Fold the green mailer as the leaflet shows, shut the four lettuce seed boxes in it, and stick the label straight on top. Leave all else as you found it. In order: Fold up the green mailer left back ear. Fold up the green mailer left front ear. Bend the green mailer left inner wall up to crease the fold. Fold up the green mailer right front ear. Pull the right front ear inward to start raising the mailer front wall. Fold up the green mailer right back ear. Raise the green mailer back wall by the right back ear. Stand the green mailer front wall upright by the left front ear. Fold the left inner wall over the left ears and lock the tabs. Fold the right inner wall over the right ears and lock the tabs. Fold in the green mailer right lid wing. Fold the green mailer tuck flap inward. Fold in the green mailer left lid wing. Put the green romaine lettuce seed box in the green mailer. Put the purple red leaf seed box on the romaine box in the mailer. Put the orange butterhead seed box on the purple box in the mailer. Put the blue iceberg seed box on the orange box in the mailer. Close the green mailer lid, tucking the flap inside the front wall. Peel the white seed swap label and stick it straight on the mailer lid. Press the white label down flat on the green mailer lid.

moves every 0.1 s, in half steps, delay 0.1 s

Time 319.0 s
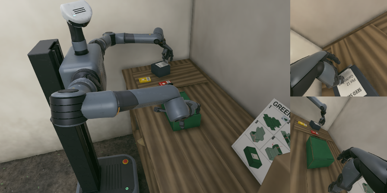C535 R538652416514597522551474582078t517499623i528594625m506594625r483594621e445580354 L531669614480597488416476451024t517468624i528409625m506448625r487448621e429617601

L500496500498500504500t500494500
Lt500494500
Lt500496498i500502500m500503499r499486500
Lt501491496i500505500m500505497
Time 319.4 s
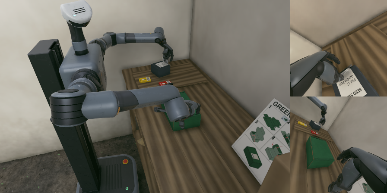C535 R538652416514597522551474582078t517499623i528594625m506594625r483594621e445580354 L531669614478597487416474452019t517463624i528409625m506447626r487445621e430617601

Lt502486494i499508500m500507496
Li500507501
Li500505500m500508497
Li499507500m500509497r500503501
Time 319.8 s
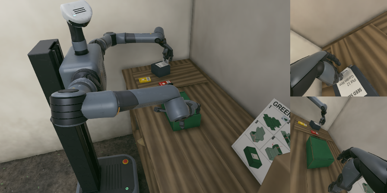C535 R538652416514597522551474582078t517499623i528594625m506594625r483594621e445580354 L531669614478597487416475452012t517460622i527418625m506447625r486435621e430617601

Li500504500
Li500503501
Li500503501r500504500
Lr500505499
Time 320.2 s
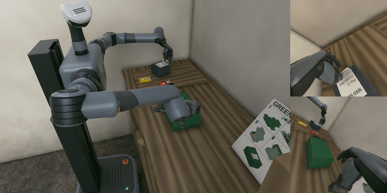C535 R538652416514597522551474582078t517499623i528594625m506594625r483594621e445580354 L531669614478597487416475452010t517460622i526422626m506447626r486438622e430617601

Li500505500r500505499
Li500505500m500509496
Li500505500
hold
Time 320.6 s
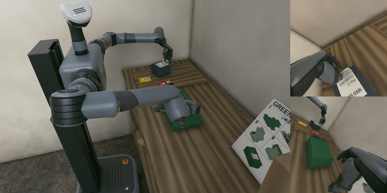C535 R538652416514597522551474582078t517499623i528594625m506594625r483594621e445580354 L531669614478597487416475452006t517460622i526429626m506447626r487443621e430617601

hold
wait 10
Li500503500
Li499506499
hold
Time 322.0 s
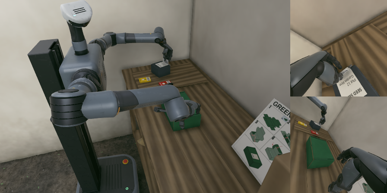C535 R538652416514597522551474582078t517499623i528594625m506594625r483594621e445580354 L531669614478597487416475452004t517460622i525433626m506447626r487443621e430617601

Li499506499
Li500505499
Li500505499
Li500505499
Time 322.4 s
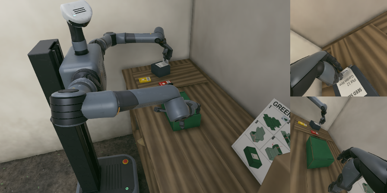C535 R538652416514597522551474582078t517499623i528594625m506594625r483594621e445580354 L531669614478597487416475452000t517460622i525440624m506447626r487443621e430617601

hold
hold
Lt500504501i500503501m500502499r500505500
hold
Li500504500
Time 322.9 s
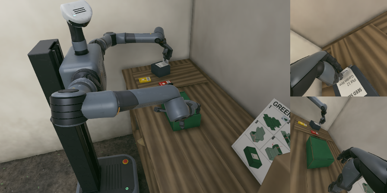C535 R538652416514597522551474582078t517499623i528594625m506594625r483594621e445580354 L531669614478597487416475452000t517462623i524444625m506447626r487446621e430617601

L498498498t500498500i500501499m500502499r500505500
L496486496t501492498i500503498m500504498r500505500
L491474495t501486495i500506497m500506497
L489468495502500498500t501485495i499506498
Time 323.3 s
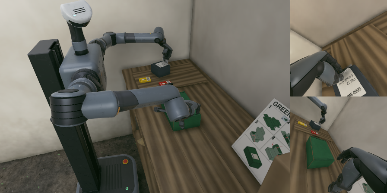C535 R538652416514597522551474582078t517499623i528594625m506594625r483594621e445580354 L530668614478597487416474452000t517463623i524447624m506447625r487451621e429616601

L487464491m500507496
L479448488502500498500t502488496i499506498m500505498
L472430484502500496500t502489496i499507497
L470420483502500496500
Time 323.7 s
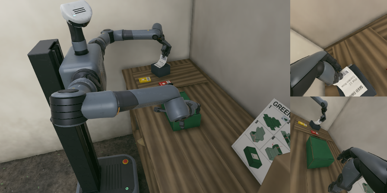C535 R538652416514597522551474582078t517499623i528594625m506594625r483594621e445580354 L527657612480597489416477451000t517460623i524447624m506449625r487453621e423608602

L470422483
L481444488500500498500e477448494
L494470497e494474497
Le502496500
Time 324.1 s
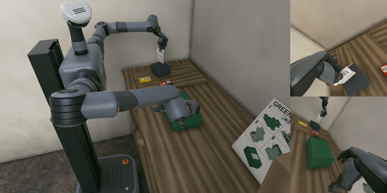C535 R537652416514597522551474582078t517499623i528594625m506594625r483594621e445581354 L522643609483598490415480451000t517460623i524448624m506449625r487453621e418597601

L502498502
hold
hold
hold
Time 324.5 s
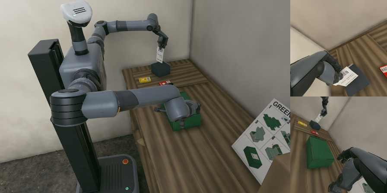C535 R538652416514597522551474582078t517499623i528594625m506594625r483594621e445580354 L522643609482598489415479451000t517460623i524448624m506449625r487453621e418598601

hold
B499500497
B497500486
B494500470
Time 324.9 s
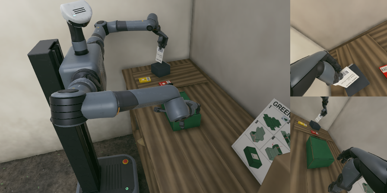C535 R537652416514597522552474582078t517499623i528594625m506594625r483594621e443580353 L523643609482598489415479451000t517460623i524448624m506449625r487453621e419598601

R498500496 L500498496 B491500454
R497500494 B488501442
R497500494 L500498496 B486501433
L500498498 B484501428
